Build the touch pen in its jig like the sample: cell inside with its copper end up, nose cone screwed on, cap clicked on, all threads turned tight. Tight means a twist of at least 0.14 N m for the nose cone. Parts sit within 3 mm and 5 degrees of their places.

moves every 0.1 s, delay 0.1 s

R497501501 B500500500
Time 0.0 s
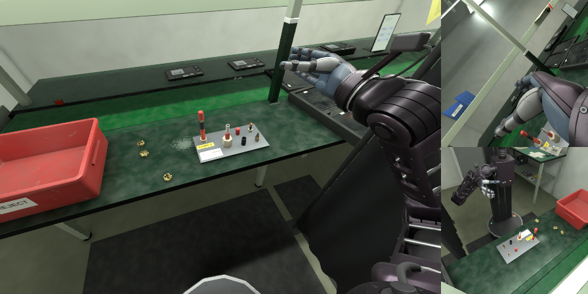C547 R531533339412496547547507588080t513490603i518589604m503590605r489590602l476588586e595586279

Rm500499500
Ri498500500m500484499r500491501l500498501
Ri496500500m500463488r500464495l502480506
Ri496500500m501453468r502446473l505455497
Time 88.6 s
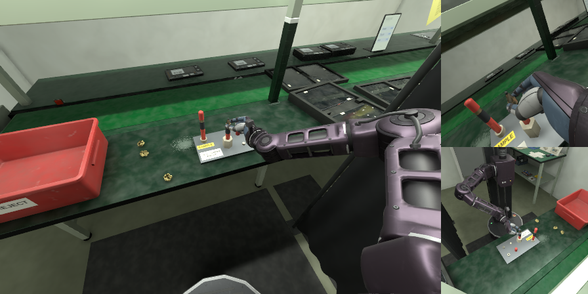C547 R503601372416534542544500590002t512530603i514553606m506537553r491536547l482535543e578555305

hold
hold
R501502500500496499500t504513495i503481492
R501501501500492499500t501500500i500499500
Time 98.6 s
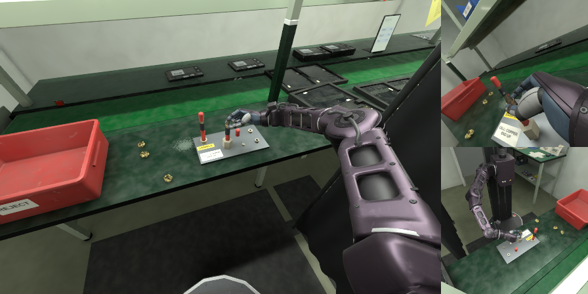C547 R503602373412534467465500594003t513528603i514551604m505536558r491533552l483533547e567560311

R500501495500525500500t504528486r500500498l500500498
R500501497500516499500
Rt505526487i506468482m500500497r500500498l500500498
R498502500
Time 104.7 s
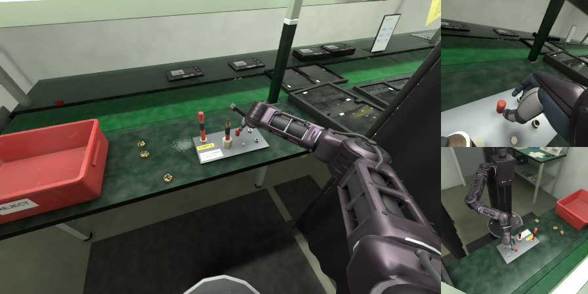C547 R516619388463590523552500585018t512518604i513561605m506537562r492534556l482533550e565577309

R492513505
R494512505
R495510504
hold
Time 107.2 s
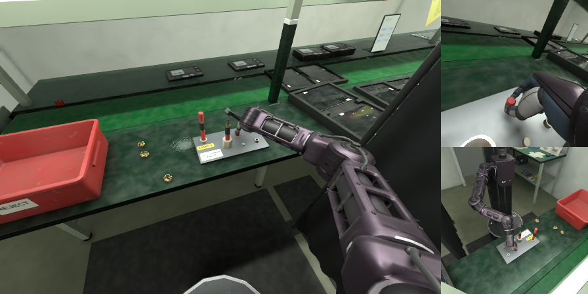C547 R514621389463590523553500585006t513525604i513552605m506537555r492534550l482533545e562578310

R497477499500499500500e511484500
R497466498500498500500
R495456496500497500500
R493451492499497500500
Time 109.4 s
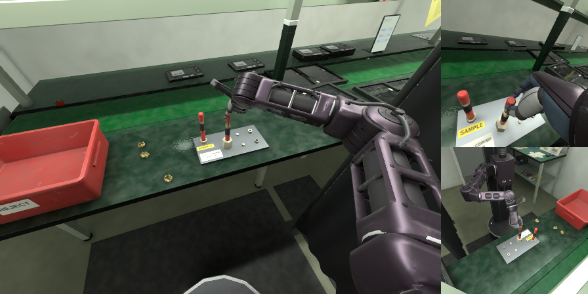C547 R503590373461590518544501590007t513525604i513552605m506538554r491535548l482534544e568557311

R499510502e507496497
R499509501
R499509501
R499507501
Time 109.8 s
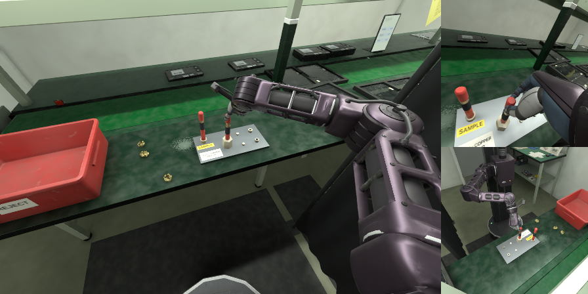C547 R503593373461590518544501590007t513525604i513552605m506538554r491535548l482534544e568556311

R499505501
R499504501
hold
hold
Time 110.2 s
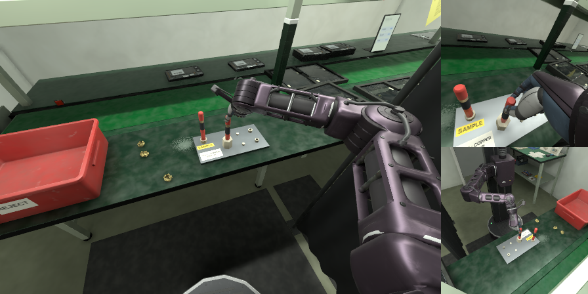C547 R503594373461590518544501590007t513525604i513552605m506538554r491535548l482534544e568557311

hold
Rt500504499i501496499
Rt500499500i500499500
Rt500498500i500502500
Rt500496500i499504500
Rt500496500i500505500
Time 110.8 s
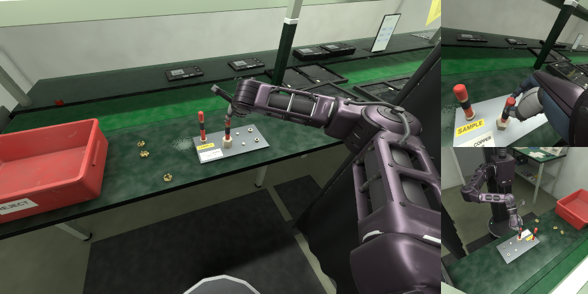C547 R503594373461590518544501590010t513523605i513553606m506538554r491535548l482534544e568557311

Rt500497500m500500501r500500501l500500501
Rt500499500m500500503r500499504
Rm500500505
Rr500500502l501498503
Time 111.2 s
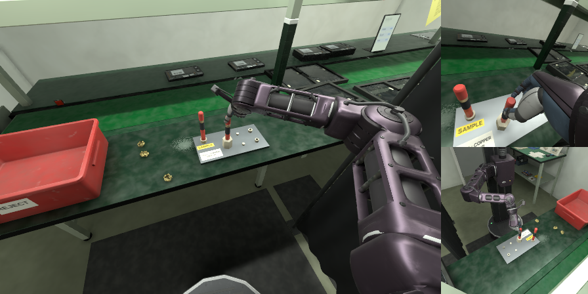C547 R503594373461590518544501590015t512520605i513557606m506538556r491534551l482534545e568557311

Rm499500502r500500502
Rm499500502
Rr500500502l500500502
Rr500500502
R498500501t500497500i499503500m500500501
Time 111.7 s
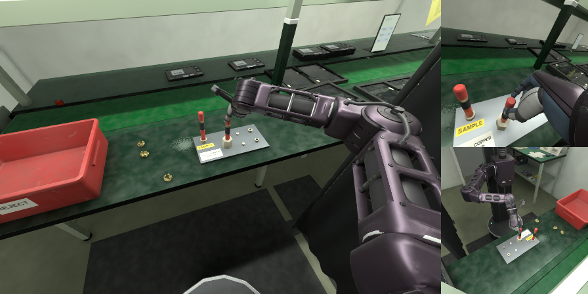C547 R503594373461590518544501590015t512520605i513558606m505538561r492534555l482532549e568557311

R498494501500500499500l500500501
R498487501502498498500i500503500
R496486503507491493500m500499501e507472495
R494490504512484488500e507474495
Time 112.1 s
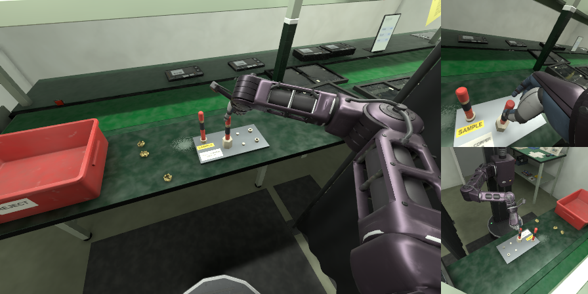C547 R502589373463591520539495592019t512518605i513561606m505537561r492534555l482532550e568552311

R492494505514479485500
R492497505515478484500
R493498505515478484500
R493499504515479485500
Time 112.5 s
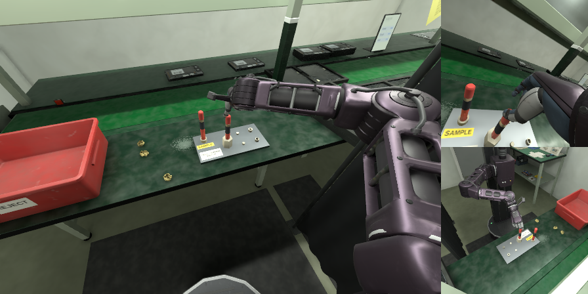C547 R500586375476592530507470595019t512518605i513561606m505537562r492534555l482532550e569549310

R493499504513482486500
R494499503511485489500
R495499503509487491500
R496500503507490493500
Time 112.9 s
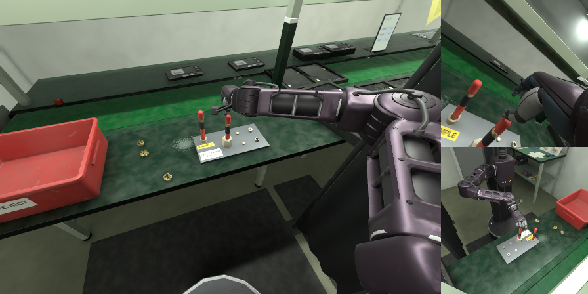C547 R498585376483590541479456587019t512518605i513561606m505537562r492534555l482532550e570549310

R497501503505493495500
R498501502503496497500
hold
hold
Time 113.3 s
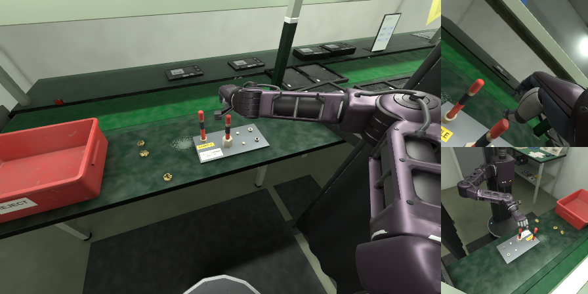C547 R498585377485588545471453583019t512518605i513561606m505537562r492534555l482532550e571549310

hold
Rt504502500i500502500m500500501
Rt525514498i500516499m500502514r500500504l500500501
Rt541531487i501540491m498522537r499508529l500501513
Rt540546473i506550481m498565538r495543545l494519534
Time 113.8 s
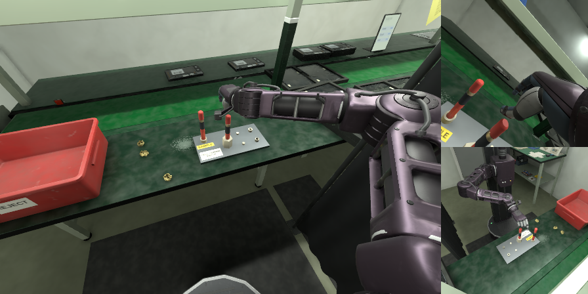C547 R498585377485588545471453583017t536529603i513578605m505539579r491533563l482532553e571549310

Rt517553463i508539480m499589508r494579527l484555531
Rt495544467i508521485r495575502l483564512
Rt487526481i505508492r498549482l488550491
Rt490510494i502504495m500509491l498520489
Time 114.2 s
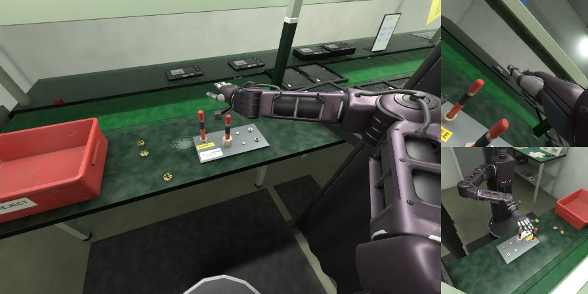C547 R498585377485588545471453583024t550586563i522618584m504627588r486617586l465597578e571549310

Rt494502500m500503497r500507493l501507494
R499507501t497501500r500503497l501505495
R499515501i500501499
R499525501
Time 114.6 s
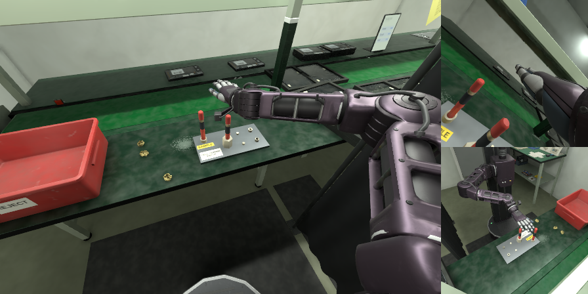C547 R498587377485588545471453583025t546587563i522620581m503629585r485622582l466602573e571551310

R499534501
R499537501
R499535501
R499528501e504513497
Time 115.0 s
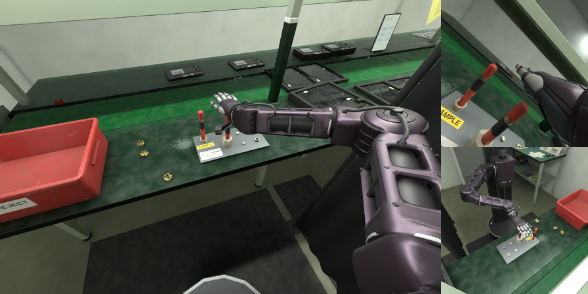C547 R498600377485588545471453583025t546587563i522621581m503629586r486622582l466603572e570559310

R499521501e503507498
R499516501
R499513502
R500511502
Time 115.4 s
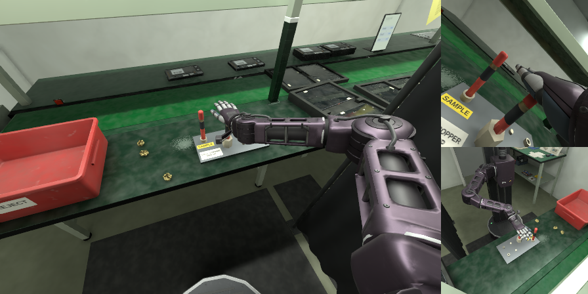C547 R498606377485588545471453583025t546587563i522621581m503629586r486622582l466603572e569562310

R500512502
R500515502
R500517502
R500517502
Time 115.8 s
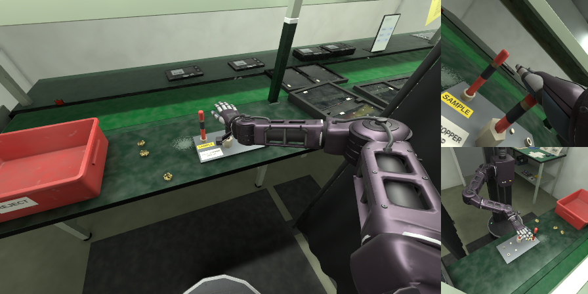C547 R498607378485588545471452583025t546587563i522621581m503629586r486622582l466603572e569563311

hold
hold
hold
R500513502
R499505501
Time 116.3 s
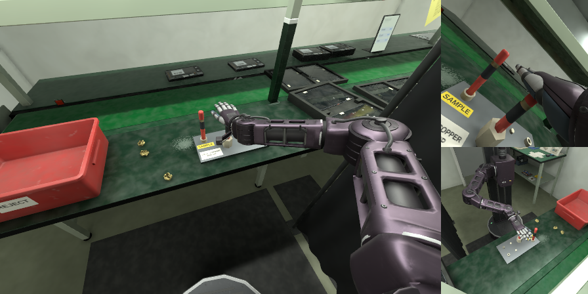C547 R498607378485588545471453583025t546587563i522621581m503629586r486622582l466603572e569563312

R499493501
R498478501500500501500e510481496
R500465498496503504500
R503459492489509509500
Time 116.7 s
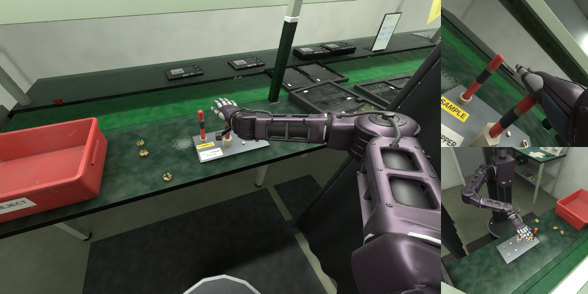C547 R498599376484589543473454585025t546587563i522621581m503629586r486622582l466603572e570557310

R507461488482514514500
R509465486479516517500
R508470487479516516500
R507475488481514514500
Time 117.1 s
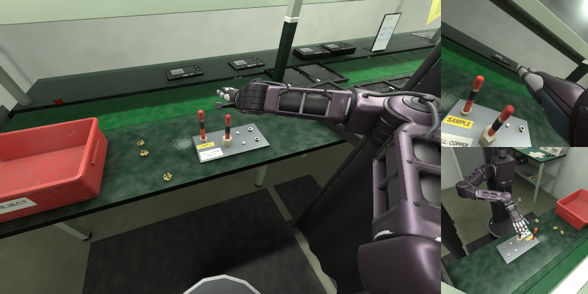C547 R502584370471593523500476597025t546587563i522621581m503629586r486622582l467603572e573548308

R505480490484512512500
R505484492487510510500e511487491
R503489495490507507500
R502493497493504504500
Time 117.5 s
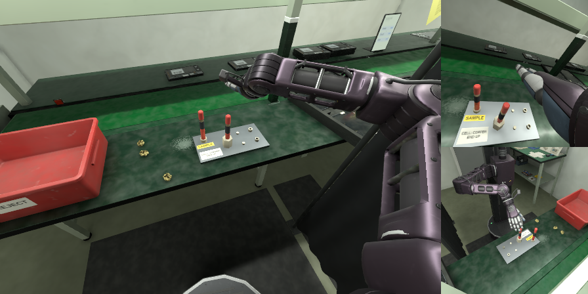C547 R504576366459591509517498599025t546587563i522621581m503629586r486622582l467603572e575543306

R500497499496503502500
hold
R499502501500500500500
R499502501
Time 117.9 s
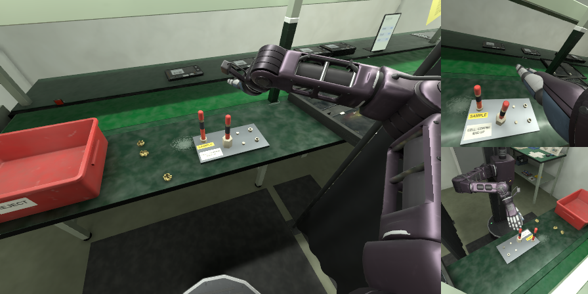C547 R504576365458591508519500598025t546587563i522621581m503629586r486622582l467603572e575543306

hold
hold
Rt503499501i500499502
Rt516484510i499492509m500495506r500498502
Rt518460525i497484515m500484513r501492508l502498503
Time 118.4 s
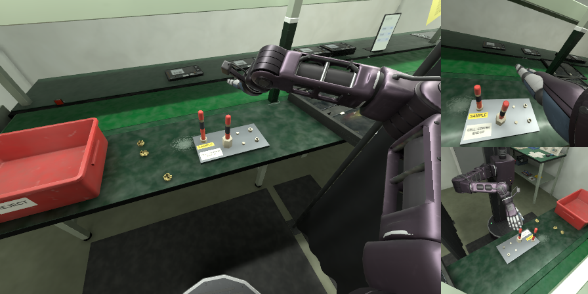C547 R504576365458591508518500598027t551584564i522619584m503628587r486622582l467603572e575543306

Rt500436537i496477518m500470517r502484513l505493508
Rt464423533i497478514m500468513r503478515l508488512
Rt454438519i498483509m500479507l508487511
Rt464462504m500489502r502486507l505492506
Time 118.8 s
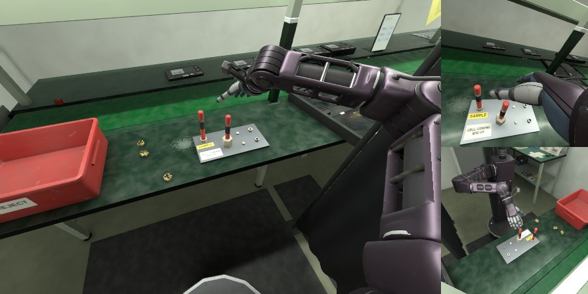C547 R504576365458591508518500598079t527500606i518591604m504593605r489599599l475590584e575543306

Rt483482498r501490504l502496503
Rt491493498
Rt494497499
hold
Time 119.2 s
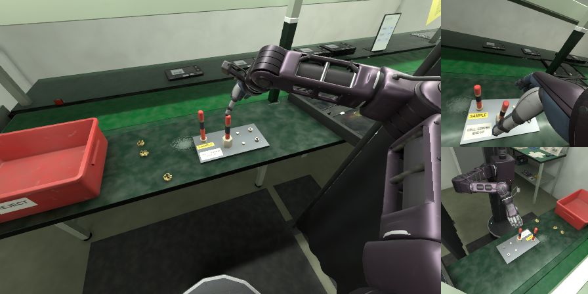C547 R504576365458591508518500598080t515489603i518589604m504590605r489591602l476588586e575543306

hold
hold
hold
hold
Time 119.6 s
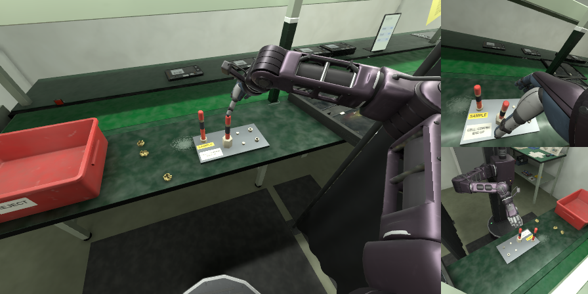C547 R504576365458591508518500598080t513489603i518589604m504590605r489590602l476588586e575543306

hold
hold
hold
hold
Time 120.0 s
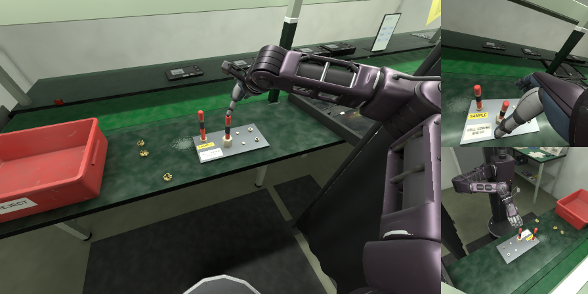C547 R504576365458591508518500598080t513489603i518589604m504590605r489590602l476588586e575543306

done
